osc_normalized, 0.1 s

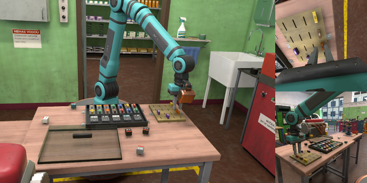R 672 47 49, 0 -1 -100, 44 90 -1, 22. Camera 1367 -802 532, -72 60 -36, 62 78 7

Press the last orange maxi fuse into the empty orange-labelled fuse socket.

[-0.001, 0.002, -0.007, 0.000, 0.000, 0.000, 0.60]
